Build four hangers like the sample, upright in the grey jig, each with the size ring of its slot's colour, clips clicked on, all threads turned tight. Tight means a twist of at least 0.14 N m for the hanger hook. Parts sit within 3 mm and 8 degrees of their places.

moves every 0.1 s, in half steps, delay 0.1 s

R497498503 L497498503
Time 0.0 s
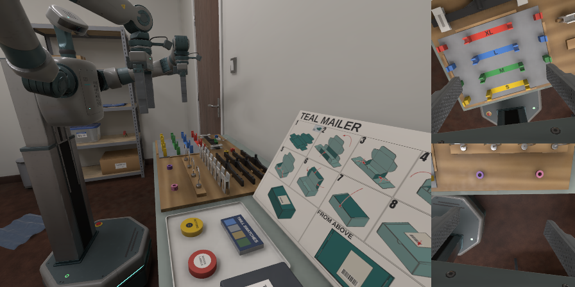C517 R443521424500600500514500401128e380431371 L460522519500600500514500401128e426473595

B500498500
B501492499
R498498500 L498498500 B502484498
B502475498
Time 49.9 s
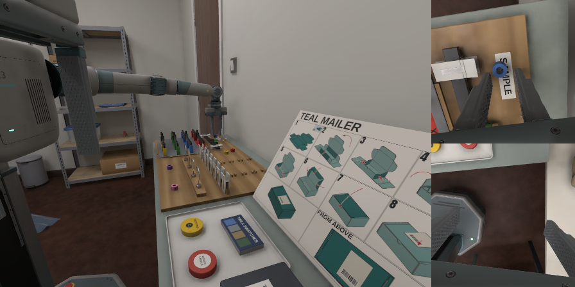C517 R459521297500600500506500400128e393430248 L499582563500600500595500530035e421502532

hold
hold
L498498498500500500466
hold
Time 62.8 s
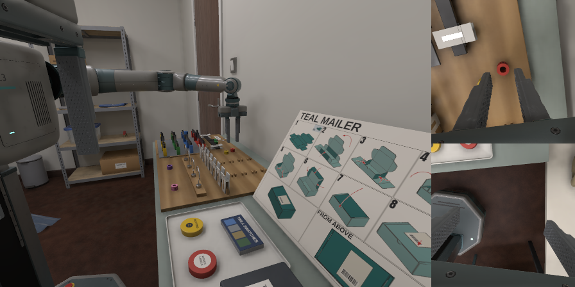C517 R459521297500600500506500400128e392431249 L519572495500600500598500522035e437497516

hold
hold
L497496503
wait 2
L498498500
hold
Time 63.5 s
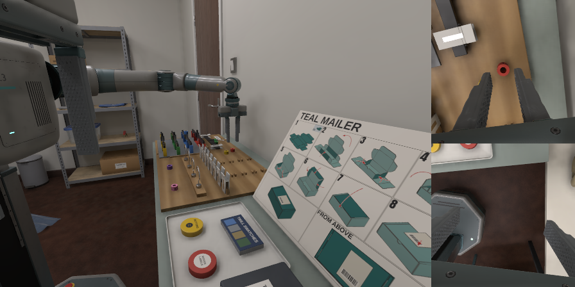C517 R459521297500600500506500400128e392431249 L519572495500600500598500522035e437497516

hold
L498522498
L498544498
L498560500
L498558500
L498544500
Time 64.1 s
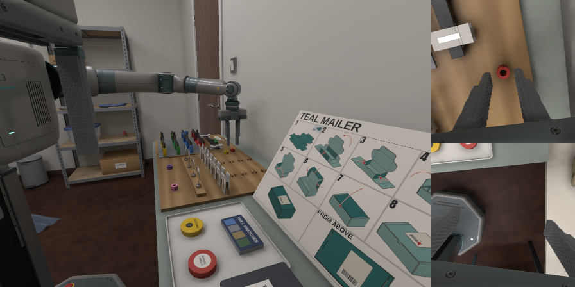C517 R459521297500600500506500400128e392431249 L519577495500600500598500522035e437499516

L496528501
L498514500
hold
hold
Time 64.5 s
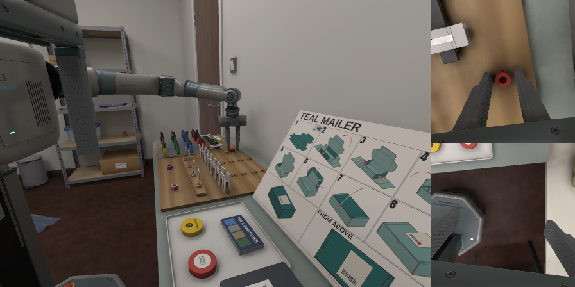C517 R459521297500600500506500400128e392431249 L519584495500600500598500522035e437503515

hold
L498498500500500500466
hold
hold
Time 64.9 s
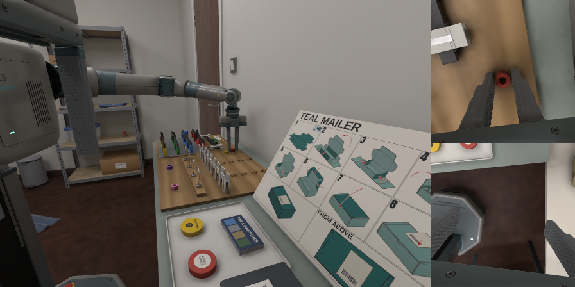C517 R459521297500600500506500400128e392431249 L520584495500600501598500522021e437503515

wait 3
L489482507
L479464515498500500500
L458446532496498499500
L437438547491496498500
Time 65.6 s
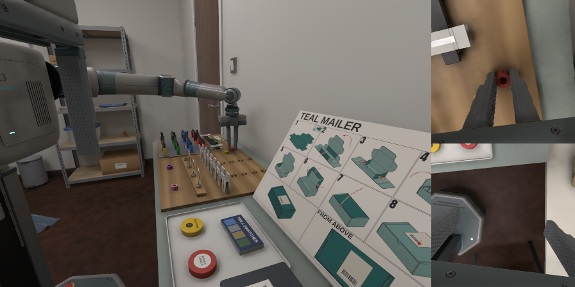C517 R459521297500600500506500400128e392431249 L518582496500600501598500522021e436502516

L416438564491496498500
L404440575489496498500
L399444581489496498500
L397448581489494498500
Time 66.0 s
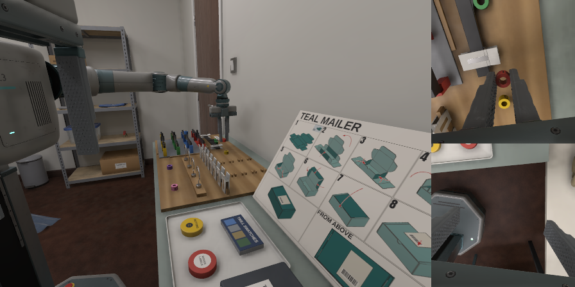C517 R459521297500600500506500400128e392431249 L507572505502600496597499524021e423497530

L397448581489494498500
L397448581490494500500
L397452579490496500500e394486555
L402458576489496498500e398486546
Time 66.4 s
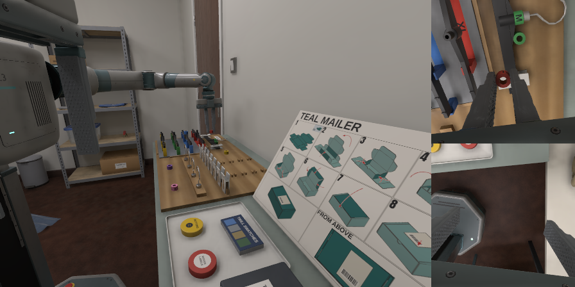C517 R459521297500600500506500400128e392431249 L490564519504599490596499527021e404495543

L411472568491496498500
L425486558494496499500
L447502539496498499500
L468514524496500501500
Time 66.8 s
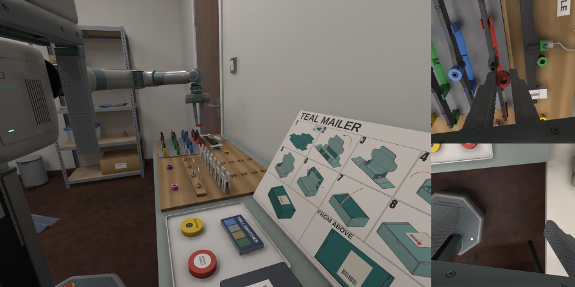C517 R459521297500600500506500400128e393430249 L475558531505599485596499530021e387493550

L484514510498500500500
L493508504
hold
hold
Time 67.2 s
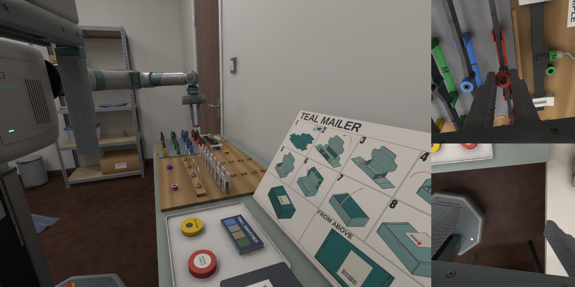C517 R459521297500600500506500400128e393430249 L471560534505599483595500530021e383494552

hold
hold
hold
L499498496
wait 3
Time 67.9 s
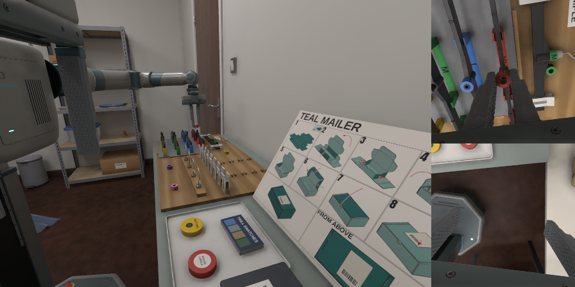C517 R459521297500600500506500400128e393430249 L471561534505599484595500530021e382494552

hold
L502506491
L505514485
L506516480
L504510483
L501504487
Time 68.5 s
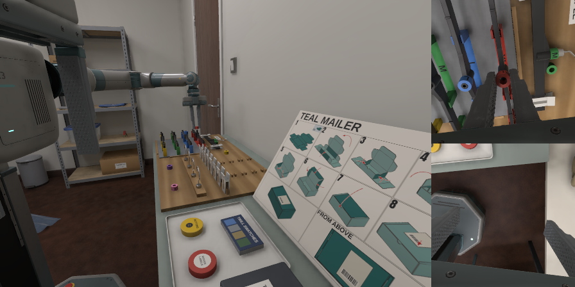C517 R459521297500600500506500400128e393430249 L472562532505599484595500530021e384495551

L500502490
L500500490
L500502490
L501502494
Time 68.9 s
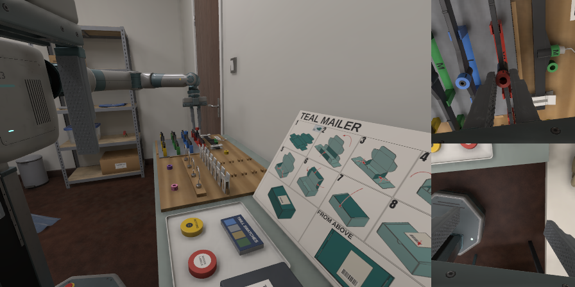C517 R459521297500600500506500400128e393430249 L472563530505599484595500530021e384495551

L499502496
hold
L499500496
hold
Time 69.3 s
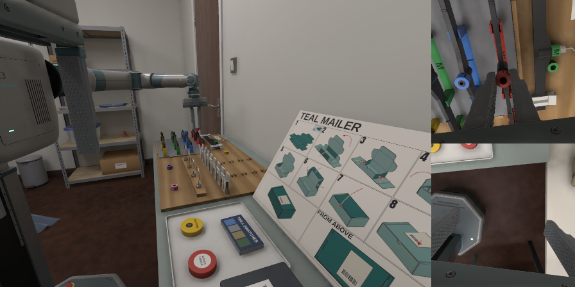C517 R459521297500600500506500400128e393430249 L472564530505599484595500530021e384495551

hold
L499498496511500502500
L500500498520500506500
L500502498527500508500
L498504498524500507500
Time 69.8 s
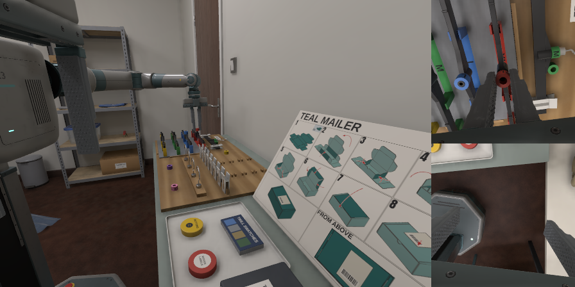C517 R459521297500600500506500400128e393430249 L472564530503600491595500530021e386495551

L498508498515500505500
L498508498
L498510498
L498508498
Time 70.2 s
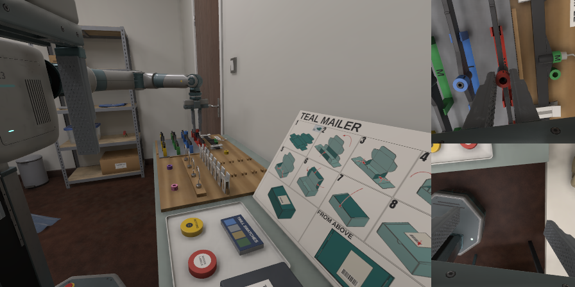C517 R459521297500600500506500400128e393430249 L472566530500600500595500530021e389495550

hold
hold
hold
L498500498500500500513
hold
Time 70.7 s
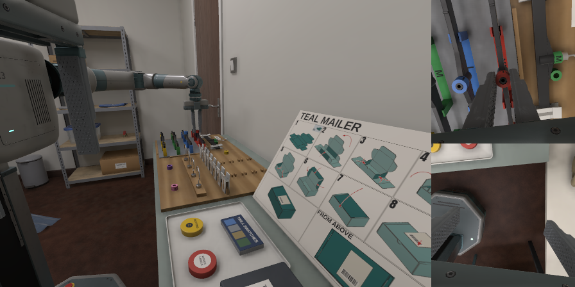C517 R459521297500600500506500400128e393430249 L472567530500600500595500530021e389495550

hold
L500498500
L500494500
L500478500
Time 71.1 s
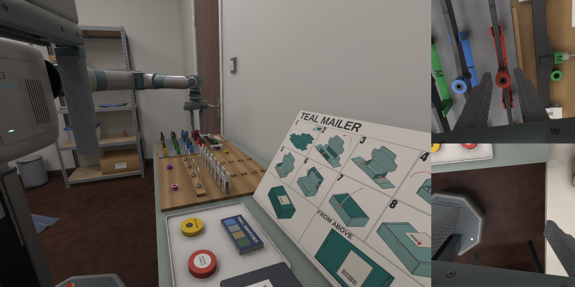C517 R459521297500600500506500400128e393430249 L472567530500600500595500530034e389495549

L500460498502498500500
L510448498502488500500
L522448497500476500500
L536466498500466500500e541482482
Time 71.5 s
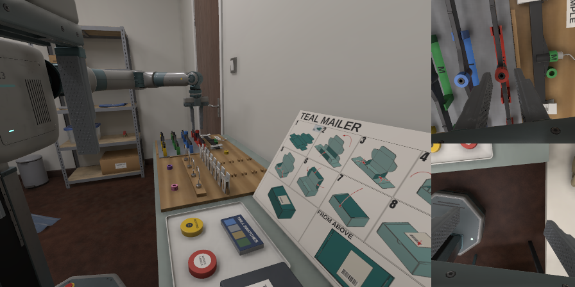C517 R459521297500600500506500400128e393430249 L473561530500600500594500533034e390494549

L545484498500458500500e545490481
L549502497500456500500e548496479
L549510497500454500491e548504479
Re504502499 L549516497500454500500e550504476
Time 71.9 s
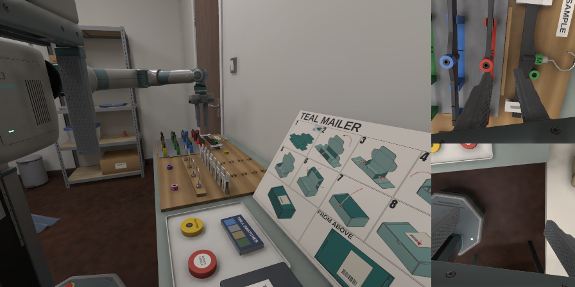C517 R459521297500600500506500400128e393430249 L481559529500600500584500554031e396492547

L547518498502454498500
L547520498502454498500
L545522498502454498500
L545524498500454500500
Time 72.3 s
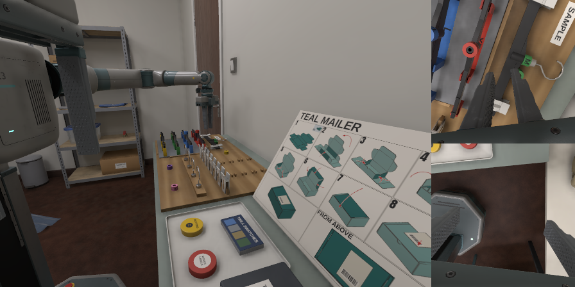C517 R459521297500600500506500400128e393431248 L489562529500600500567500575025e404493543

L541528499500454500500
L538532497500454500500
L534536496502454498500
L528540498502454498500
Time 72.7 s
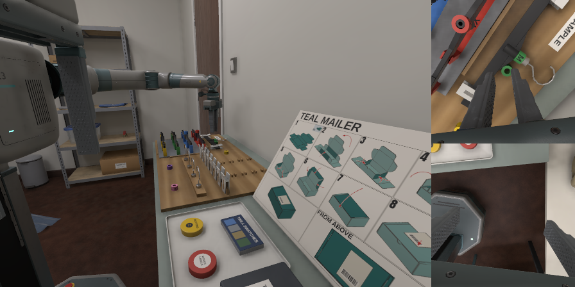C517 R459521297500600500506500400128e393431248 L496568529499600500544500590025e411495539

L522542499500454498500
L512542499500458500500
L508534498500466500500
L502522500500478500500
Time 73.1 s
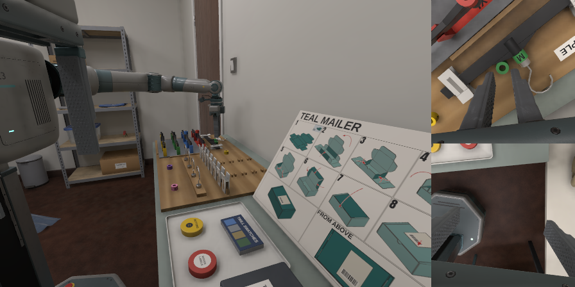C517 R459521297500600500506500400128e392431248 L500575529500600500520500598025e415498536

hold
hold
hold
L498498498
L498502498
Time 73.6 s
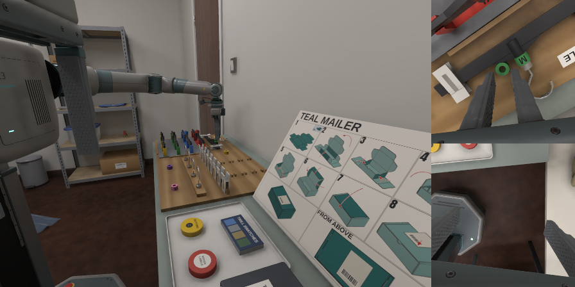C517 R459521297500600500506500400128e392431248 L501577529500600500513500599025e416500535

L498508498
L498512500
L498512500
L498512498
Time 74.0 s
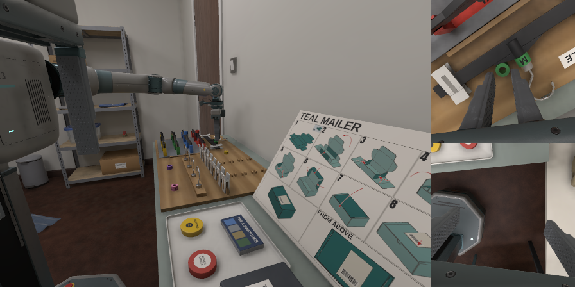C517 R459521297500600500506500400128e392431248 L501579529500600500513500599025e416500535

L498512498
L498514498
L498512500
L498512500
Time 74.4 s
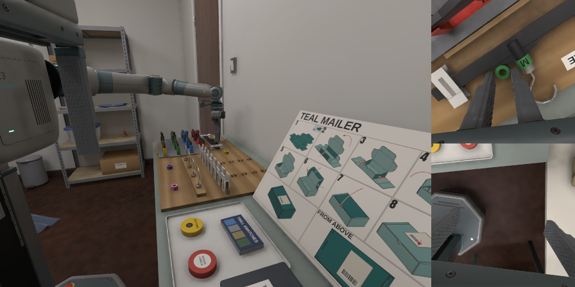C517 R459521297500600500506500400128e393431248 L501581529500600500513500599025e416501535

L498512500
L498510498
L498508498
hold
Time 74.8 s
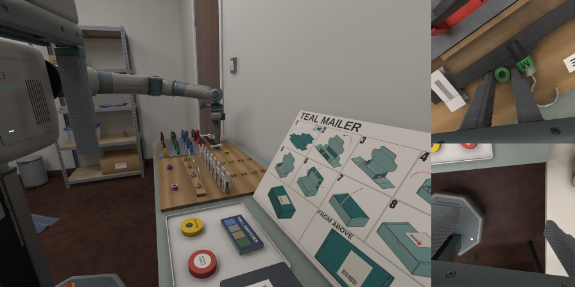C517 R459521297500600500506500400128e393431248 L501583529500600500513500599025e416502535

hold
hold
L498498498502500500475
hold
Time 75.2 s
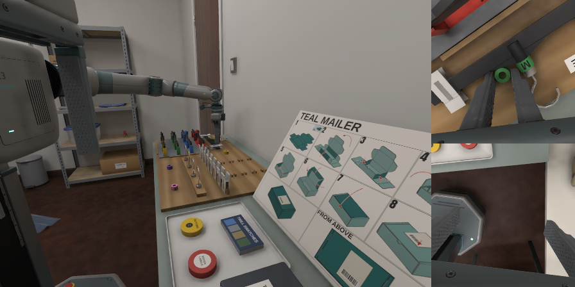C517 R459521297500600500506500400128e392431248 L501584529500600500513500599023e416503535

hold
L498498500
hold
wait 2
L498478498
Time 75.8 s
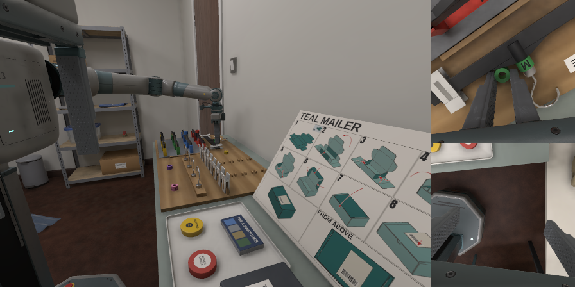C517 R459521297500600500506500400128e393431248 L501584529500600501513499599021e416503535

L498456498
L491422498
L483402498500502498500
L467402497500516498500e468456524
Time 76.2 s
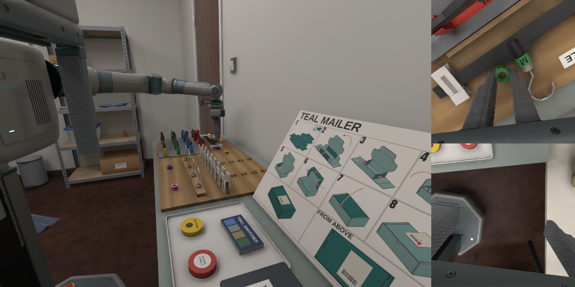C517 R459521297500600500506500400128e392431248 L500576529500600501513499599021e416500536

L454414494497530497500
L437436494497542495500
L426452492497546495500
L418466490497548495500
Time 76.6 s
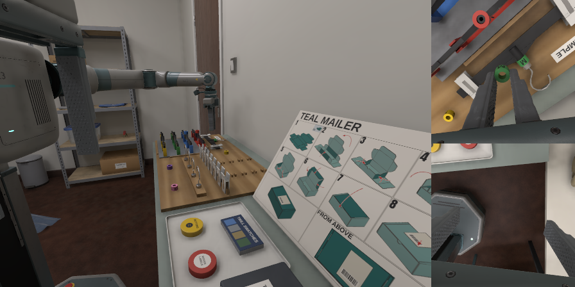C517 R459521297500600500506500400128e393431248 L493563528503600500530499596021e408494541

L413474489497548495500
L411482488495546495500
L411490488495546495500
L409494488495546495500
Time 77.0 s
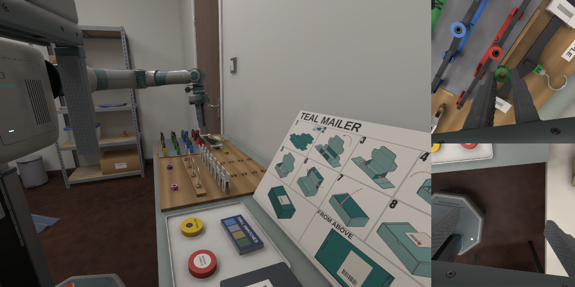C517 R459521297500600500506500400128e393431248 L479559526506600497554499584021e393493548

L409494490495548495500
L409494488495548497500
L409494488493546497500
L409496488493546497500
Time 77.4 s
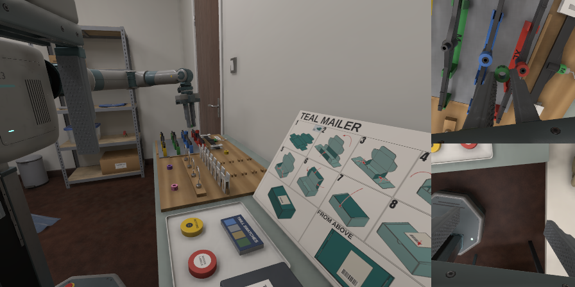C517 R459521297500600500506500400128e393431248 L464558525508599492575499566021e378494553

L409496488493546497500
L411500488493546497500
L417502488493542497500
L432508491494534499500
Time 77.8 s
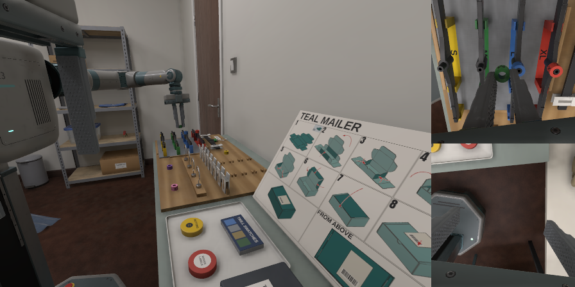C517 R459521297500600500506500400128e393431248 L449558523507599487590499544021e364494555

L451512493496526499500
L472510496498516500500
hold
hold
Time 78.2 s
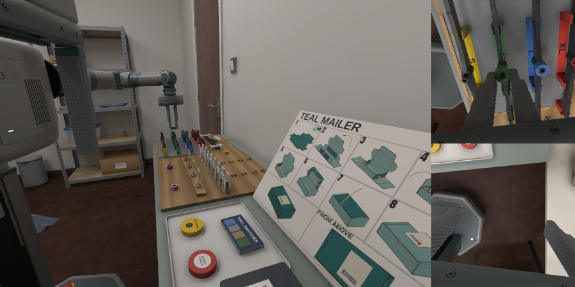C517 R459521297500600500506500400128e393431248 L441560522506598484595500530021e356494556

hold
hold
L500508492
L503516485
L504518483
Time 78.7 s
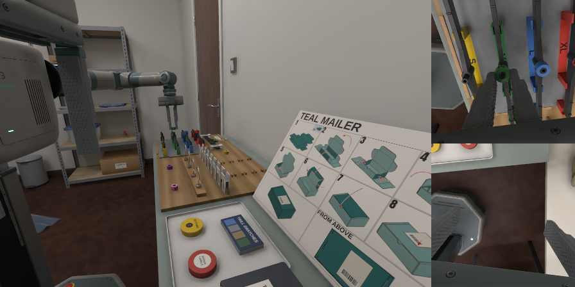C517 R459521297500600500506500400128e393431248 L441561521505599484595500530021e356494556

L505510485
L502504489
L502500489
L500502490
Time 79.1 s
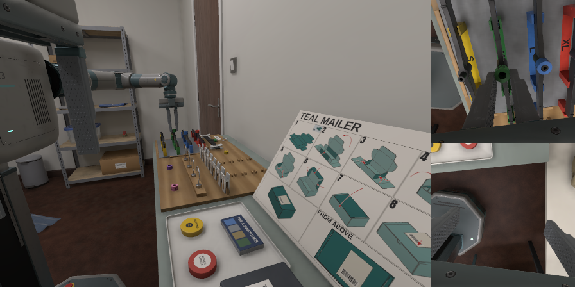C517 R459521297500600500506500400128e393431248 L442563519505599484595500530021e357494556

L502502489
L501504494
hold
hold
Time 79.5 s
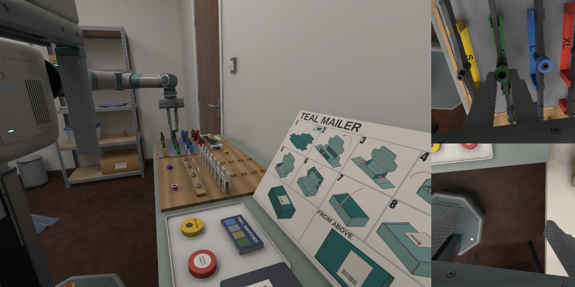C517 R459521297500600500506500400128e393431248 L443564518505599484595500530021e358495556

hold
L498500498511500502500
L498502498522500505500
L498506498527500508500
L500506500525500509500
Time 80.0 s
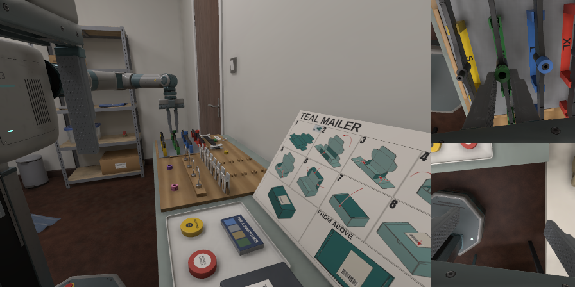C517 R459521297500600500506500400128e393431248 L442564518504599488595500530021e360495556

L498510500518500506500
L498510500509500502500
L498510498
L498508498
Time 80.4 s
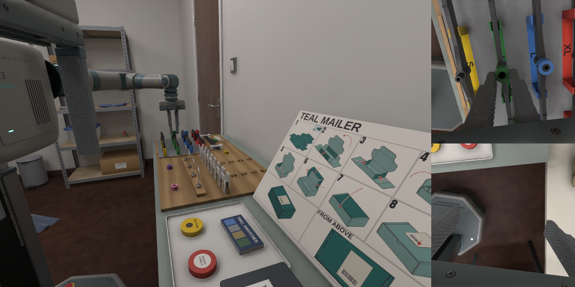C517 R459521297500600500506500400128e393431248 L443566518500600500595500530021e366495555

L498506498
hold
hold
L498500500500500500513
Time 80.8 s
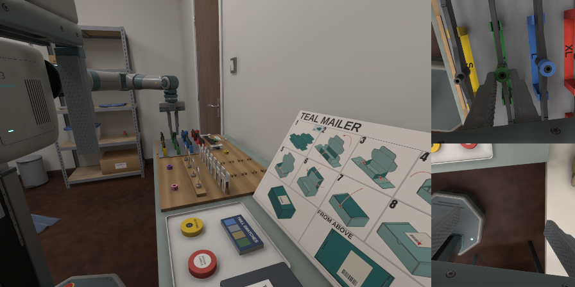C517 R459521297500600500506500400128e393431248 L443567518500600500595500530021e366495555

hold
hold
hold
L498494498
L501478496
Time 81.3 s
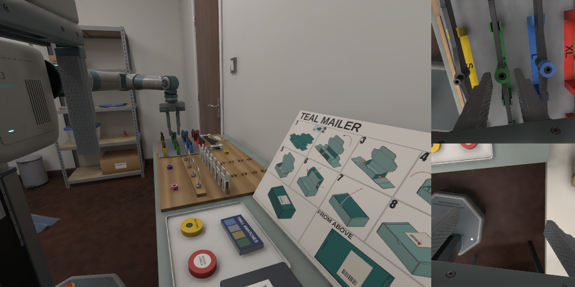C517 R459521297500600500506500400128e393431248 L443567519500600500595500530034e366496555

L509458494
Re502500502 L535444482e544484494
L563444469
L592462454
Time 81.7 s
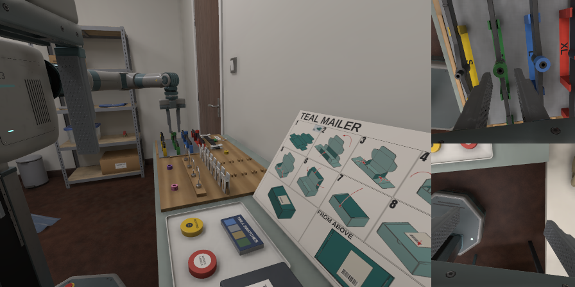C517 R459521297500600500506500400128e393431248 L444562518500600500595500530034e368495555

L611486446
L618510442
L622524441
L622530441e628508448
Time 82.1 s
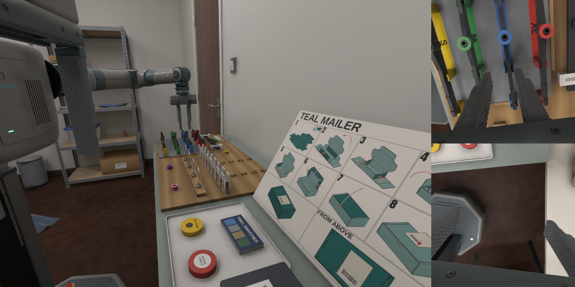C517 R459521297500600500506500400128e393431249 L461558510500600500595500530034e387493550

L622532441e624508441
L622532441e620508433
L620532442e615510429
L620530442
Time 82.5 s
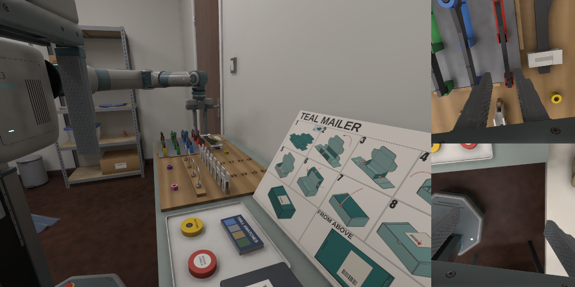C517 R459521297500600500506500400128e393431248 L482564500499600500595501530034e408494541

L615530445
L599526451
L585522458
L563516469
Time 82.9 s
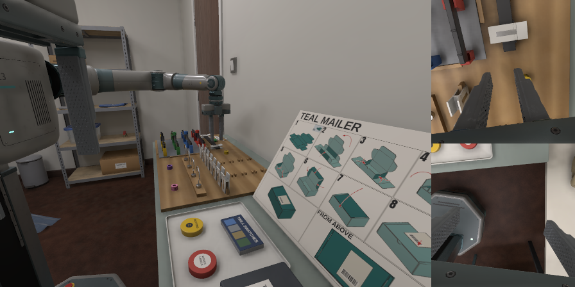C517 R459521297500600500506500400128e392431248 L501569491499600500595501530034e425496528

L545510480
L524504490
hold
hold
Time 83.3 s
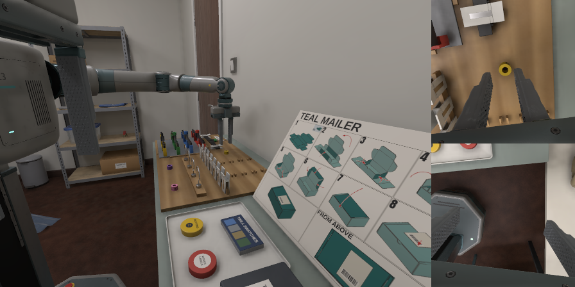C517 R459521297500600500506500400128e392431248 L511572486500600500595500530034e433498521

hold
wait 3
L496500501
L497500503
hold
